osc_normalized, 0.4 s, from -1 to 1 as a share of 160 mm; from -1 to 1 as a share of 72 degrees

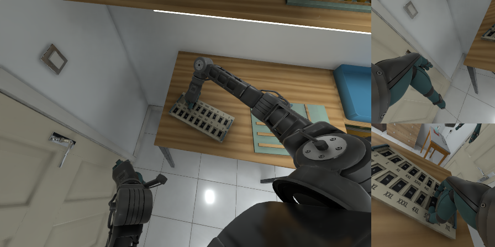R 484 -385 24, 0 0 -100, -24 97 0, 18, tips 17 25 106, 17 72 107, 7 45 62, -10 43 56. L 368 48 179, 0 0 -100, -100 0 0, 96, tips 15 12 123, 21 -106 124, 4 -106 125, -13 -107 122. Base. Head -45 66. Camera 202 -42 757, 29 -29 -91, -71 -71 0

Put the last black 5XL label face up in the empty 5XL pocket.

[0.006, 0.001, -0.041, -0.001, -0.002, -0.002, 0.95, 0.000, 0.000, 0.000, 0.000, 0.000, 0.000, 0.000, 0.000, 0.000, 0.000, 0.000, 0.000, 0.000, 0.000, 0.000, 0.000, 0.000, 0.000, -1.00, 0.000, 0.000, 0.000, 0.000, 0.000, 0.000, 0.000, 0.000, 0.000, 0.000, 0.000, 0.000, 0.000, 0.000, 0.000, 0.000, 0.000]
